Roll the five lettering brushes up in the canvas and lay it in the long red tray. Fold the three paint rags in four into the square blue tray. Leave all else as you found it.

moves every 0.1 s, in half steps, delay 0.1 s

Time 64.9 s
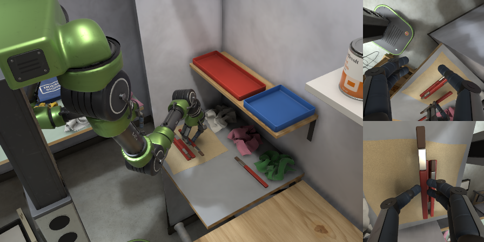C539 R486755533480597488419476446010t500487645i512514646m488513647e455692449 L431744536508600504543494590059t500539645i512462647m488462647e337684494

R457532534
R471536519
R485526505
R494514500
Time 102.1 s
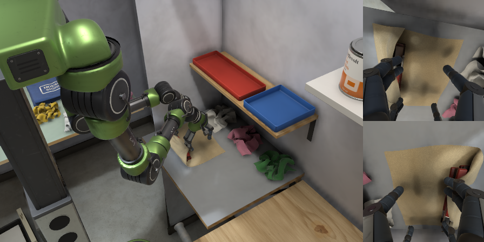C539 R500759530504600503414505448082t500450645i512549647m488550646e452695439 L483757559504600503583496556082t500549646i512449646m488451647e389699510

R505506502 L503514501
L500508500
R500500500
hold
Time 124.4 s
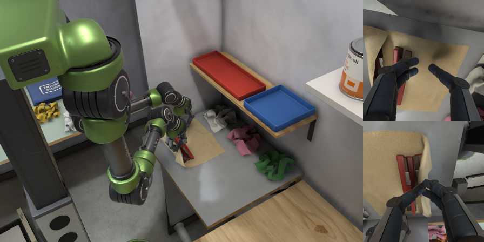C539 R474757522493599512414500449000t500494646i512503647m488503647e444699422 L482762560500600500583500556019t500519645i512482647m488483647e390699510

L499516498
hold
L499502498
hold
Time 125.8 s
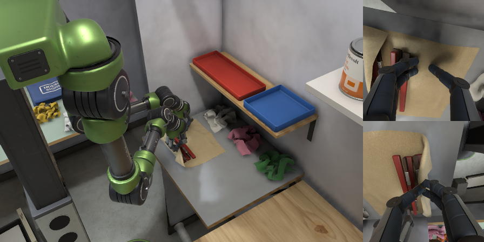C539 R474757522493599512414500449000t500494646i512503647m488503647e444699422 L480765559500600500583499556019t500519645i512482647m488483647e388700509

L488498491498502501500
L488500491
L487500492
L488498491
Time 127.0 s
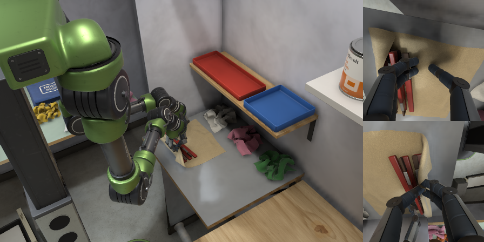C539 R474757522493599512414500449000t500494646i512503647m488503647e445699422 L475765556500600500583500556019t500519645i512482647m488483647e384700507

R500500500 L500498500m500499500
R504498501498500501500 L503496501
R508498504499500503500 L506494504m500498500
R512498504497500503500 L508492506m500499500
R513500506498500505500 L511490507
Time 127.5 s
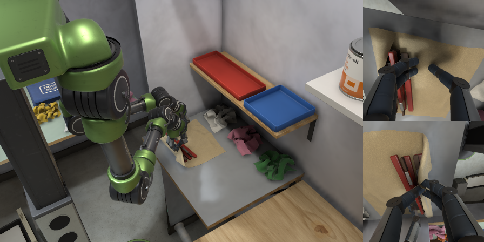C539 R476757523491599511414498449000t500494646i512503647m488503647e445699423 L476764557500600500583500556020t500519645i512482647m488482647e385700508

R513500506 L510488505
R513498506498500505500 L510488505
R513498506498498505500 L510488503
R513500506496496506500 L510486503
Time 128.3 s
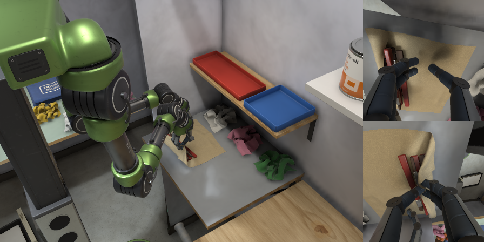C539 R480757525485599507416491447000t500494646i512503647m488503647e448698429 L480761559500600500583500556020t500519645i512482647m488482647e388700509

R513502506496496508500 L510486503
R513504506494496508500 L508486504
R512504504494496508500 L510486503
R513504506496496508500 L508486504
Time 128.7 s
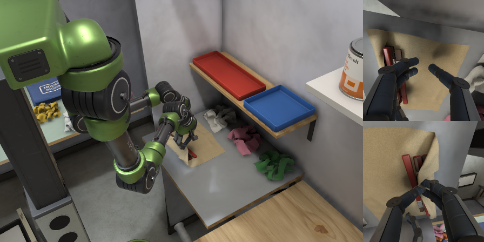C539 R482758527480598503418485445000t500494646i512503647m488503647e450697433 L481759560500600500583500556020t500519645i512482647m488482647e389700510

R512504504496496508500 L508488504
R510504503498496507500 L505490502
R507502502498496505500 L504492501
R504500501 L502494499
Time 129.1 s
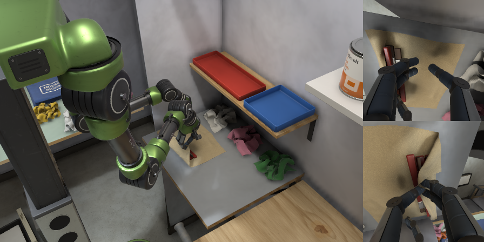C539 R484759527476597502420481444000t500494646i512503647m488503647e451696436 L482757560500600500583500556020t500519645i512482647m488482647e391699511

hold
hold
hold
Rt500508497i500494497m500494498
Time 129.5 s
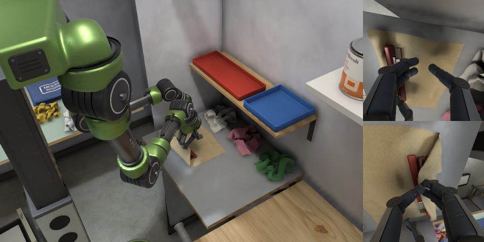C539 R484759527476597501420481443000t500494646i512503647m488503647e452696436 L482757560500600500583500556020t500519645i512482647m488482647e391699511

Rt500501498i500500498m500501499
Rt500494499i500507499m500508499
Rt500491500i500509500m500510500
Rt500491500i500510500m500510500
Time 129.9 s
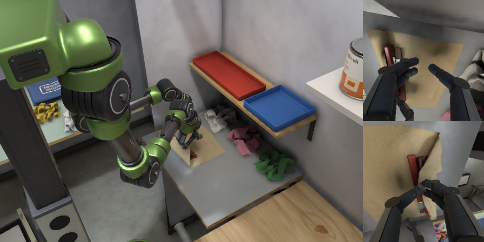C539 R484759527476597501420481443002t500490645i512508646m488509646e452696436 L483757560500600500583500556020t500519645i512482647m488482647e391699511

Rt500496500i500506500m500505500
Ri500502500
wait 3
R502500495
R504500492
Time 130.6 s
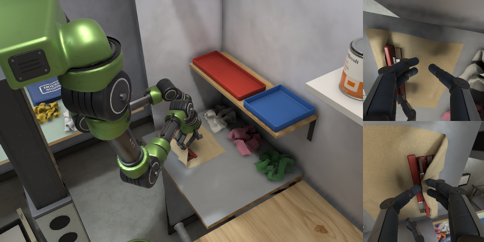C539 R484759527476597501420481443011t500485645i512513647m488514646e452696436 L483757560500600500583500556020t500519645i512482647m488482647e391699511

R508500487498500501500
R509500484497500499500
R511500483
R511502483
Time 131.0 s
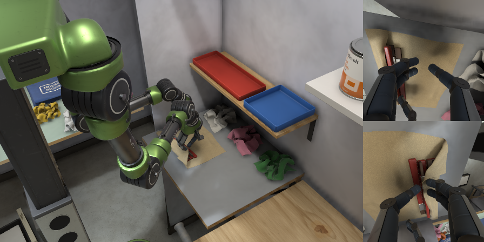C539 R486759526476597500420480443011t500485645i512513647m488514646e452696436 L483757560500600500583500556020t500519645i512482647m488482647e391699511

R511502483497500499500
R511502483
R511500483497500499500
R510500482
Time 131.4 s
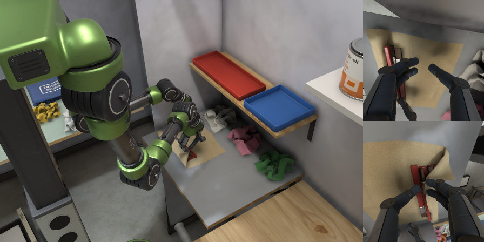C539 R488760523476597499420480444011t500485645i512513647m488514646e452697435 L483757560500600500583500556020t500519645i512482647m488482647e391699511

R510500482497500499500
R511500483
R511500483497500499500
R511500483497500499500
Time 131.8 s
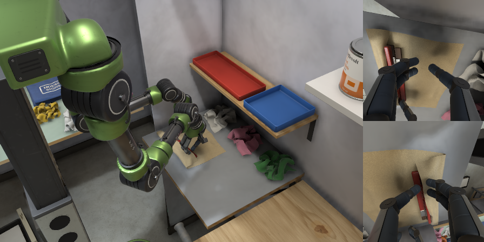C539 R490760520477597498420480444011t500485645i512513647m488514646e452697433 L483757560500600500583500556020t500519645i512482647m488482647e391699511

R511500483497500497500
R511500483
R511502483
R510502482497500499500
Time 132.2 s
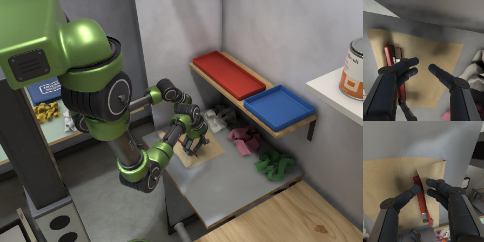C539 R492760518478597496420480444011t500485645i512513647m488514646e452697432 L483757560500600500583500556020t500519645i512482647m488482647e391699511

R510502482497500499500
R511500483
R511500483497500499500
R512500485
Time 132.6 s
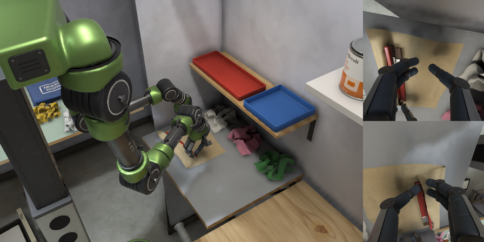C539 R494760516478598495419479444011t500485645i512513647m488514646e452697432 L483757560500600500583500556020t500519645i512482647m488482647e391699511

R508500487497500499500
R507500489
R504500492499500498500
hold
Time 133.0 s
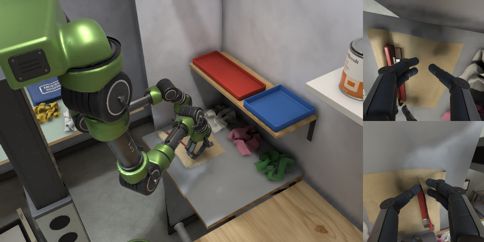C539 R495761514479598494419479445011t500485645i512513647m488514646e452697431 L483757560500600500583500556020t500519645i512482647m488482647e391699511

R499498498
hold
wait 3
R503492503500500494500t500496500i500504500m500504500 L503498501
R510486509500500489500 L508500504
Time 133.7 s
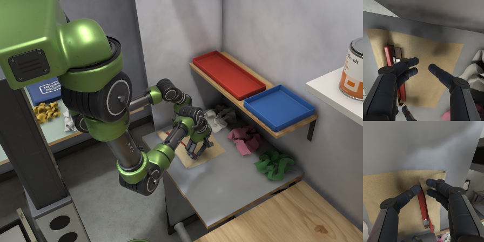C539 R495761514479598494419480445011t500485645i512514647m488514646e452697431 L483757560500600500583500556020t500519645i512482647m488482647e391699511

R517480517500502483500i500504500 L513502508
R523480524502502480500t500498500 L518502510500498500500
R528486526502504482500 L521504512
R533492529502504487500 L522504514
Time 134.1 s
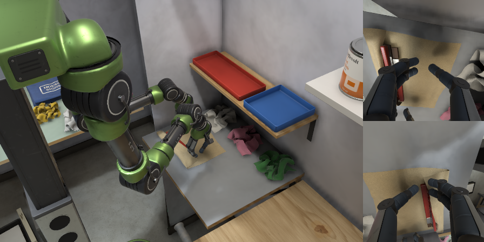C539 R498758517488599495417487445019t500481645i512518647m488517646e452697433 L485758562500600500583500556020t500519645i512482647m488482647e394699512

R534498530503504490500 L522502514
R535502532504502492500 L521502512
R534504530504502492500 L521502512
R534504530504502492500 L521504512500498500500
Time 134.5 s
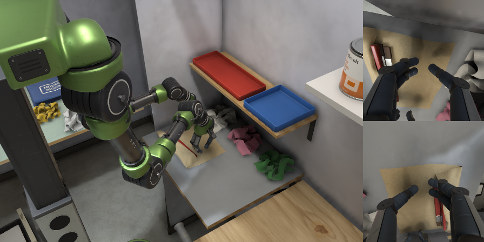C539 R504758522493600496416492447020t500481645i512518647m488518646e455696438 L489758564500600500583500556020t500519645i512482647m488482647e398699514

R534506530 L521504512
R534504530504502494500 L521504512
R534506530504502494500 L522504514
R532504531504502494500 L521506512
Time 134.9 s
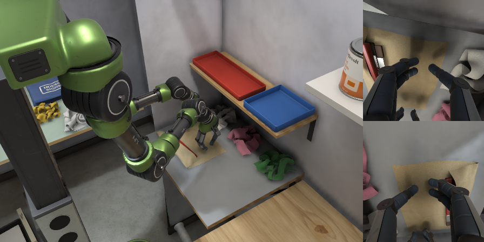C539 R510759527497600498415496447020t500481645i512518647m488518646e458693443 L492759566500600500582500557020t500519645i512482647m488482647e402698516

R531508529502502495500 L518508510
R528510526502502495500 L515512507
R521514518 L510512505
R514514510 L505510502
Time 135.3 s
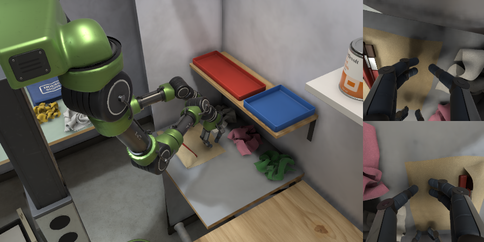C539 R515760532499600499414499448020t500481645i512518647m488518646e461691448 L495761568500600500582500557020t500519645i512482647m488482647e405697518

R508510504 L502506499
hold
L499500498
hold
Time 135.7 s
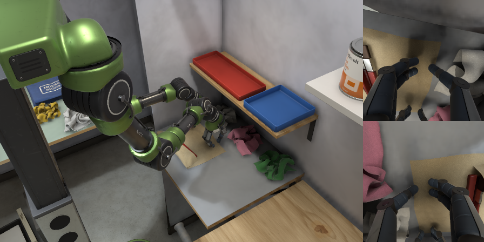C539 R516762534500600500414500449020t500481645i512518647m488518646e461690449 L496762569500600500582500557020t500519645i512482647m488482647e405697518

hold
R499504498 L500502500
R499508498 L503506501
R501510497 L505508502
R502510499 L507510502500502500500
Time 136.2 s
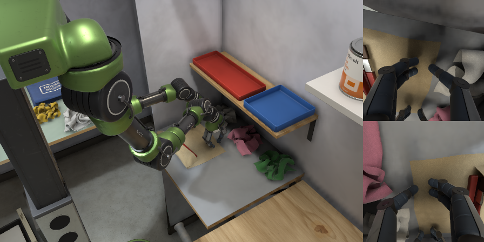C539 R517764534500600500414500448020t500481645i512518647m488518646e462690450 L496763569500600500582500557020t500519645i512482647m488482647e406697519

R502510499 L507510502
R500508500 L506510500
R499506498 L504506501499502498500
L502502499
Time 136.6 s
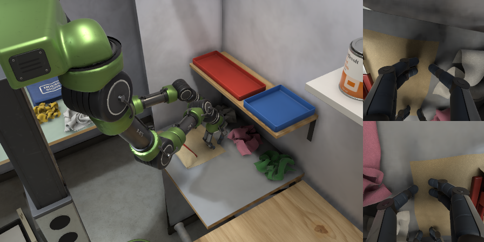C539 R517765534500600500414500449020t500481645i512518647m488518646e462690450 L498765570500600500583500556020t500519645i512482647m488482647e407697519

hold
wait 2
R499500498 L497500499
R499502498 L497502499
R499504498 L499504498
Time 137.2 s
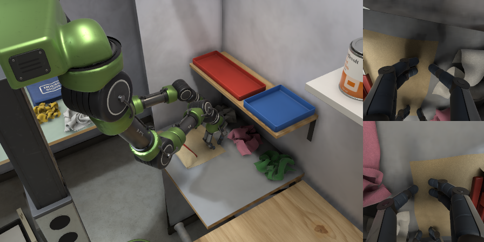C539 R517765534500600500414500449020t500481645i512518647m488518646e462690450 L498765570501600500583500556020t500519645i512482647m488482647e407697519

R499504498 L499506498
R499504498 L499506498
R499506496
hold
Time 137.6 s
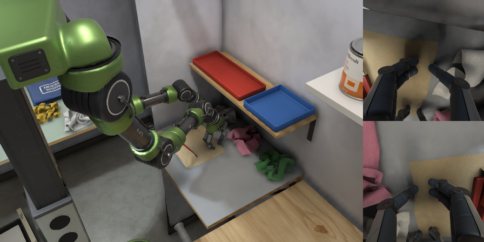C539 R517766534500600500414500448020t500481645i512518647m488518646e462690451 L498766570501600500583500556019t500519645i512482647m488482647e407696520

R499504498500500500500
Lm500501500
Rt500500501
Lt500501501
hold
Rt500504500i500496500m500497500 Lt500497500i500504500m500504500
Rt500505500i500495500m500496500 L497504497t500496500i500505500m500505500
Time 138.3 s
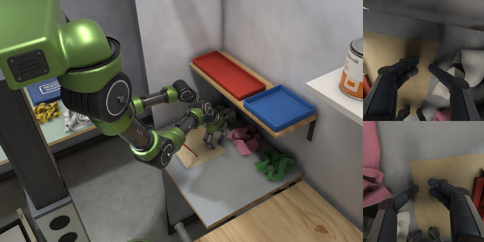C539 R517766534500600500414500448018t500483645i512518647m488517646e462690451 L498766570501600500583499556018t500518645i512483646m488483647e408696520

Rt500505500i500495500m500496500 Lt500495500
Rt500505500i500495500m500496500 Lt500496500i500505500m500505500
R496504495t500504500i500495500m500496500 Lt500496500i500505500m500505500
Rt500504500i500495500m500496500 Lt500496500m500505500
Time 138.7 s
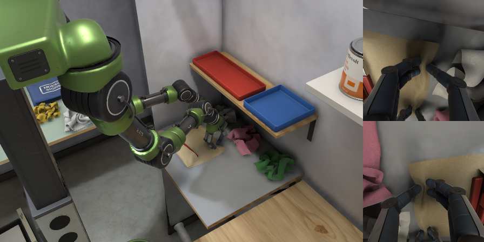C539 R517766534500600500414500448006t500489645i512512647m488512646e462690451 L498766570501600500583499556006t500512645i512489646m488489646e407697520

Rt500504500i500495500m500496500 Lt500496500i500505500m500505500
Rt500504500i500495500m500496500 Lt500496500i500504500m500505500
Rt500504500i500495500m500496500 Lt500496500i500505500m500505500
Rt500504500i500495500m500495500 Lt500495500i500505500m500505500
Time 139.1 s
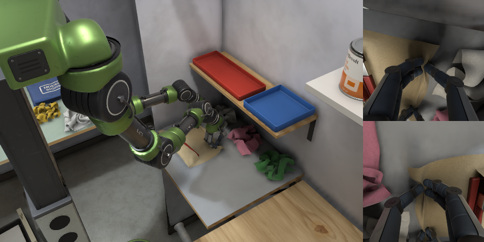C539 R517766534500600500414500448000t500493645i512507647m488508646e462690450 L498765570501600500583499556000t500509645i512492647m488493647e407697520

R499506496t500504500i500495500m500495500 Lt500495500i500506500m500506500
R499506496t500501500i500494500m500495500 Lt500495500i500506500m500506500
R499506496t500500499i500498499m500494499 Lt500495498i500505498m500505498
Rt500507497i500494497m500495497 Lt500485493i500512494m500513494
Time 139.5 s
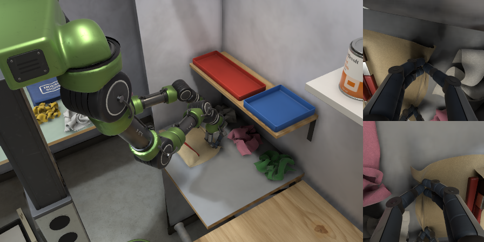C539 R517765534500600500414500448000t500492646i512505648m488505648e462690450 L498765570501600500583499556000t500507647i512495648m488495648e407696520

R501504497t500515493i500489494m500490494 L499506498t500478487i500518490m500519490
Rt500522489i500483492m500484492 Lt500476486i500519490m500520489
R499504496t500522488i500482491m500483492 L497504499t500478487i500515492m500520490
hold
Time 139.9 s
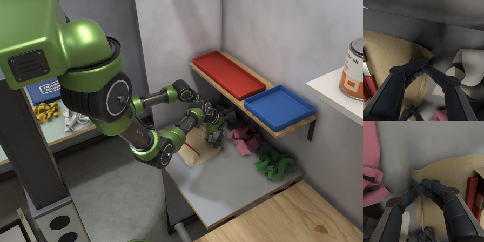C539 R517766534500600500414500448000t500495645i512505647m488505647e462690451 L498765570501600499583500556000t500505645i512500646m488496647e407697520

Rm500483491
hold
hold
hold
R499506496 L497504499
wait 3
R498498494 L495496498
R495490493 L494488496503498501500
R493480492501500497500 L492476494502496499500
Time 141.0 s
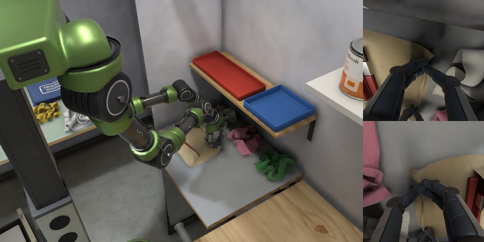C539 R517765534500600500414500448000t500495645i512505647m488505647e462690450 L497765570501600500583500556000t500505645i512500645m488496647e407697519

R491470493 L491462493t500479488
R488466491 L488456489502496499500
R486464490501500497500 L485454488502496499500
R487464492 L483456489
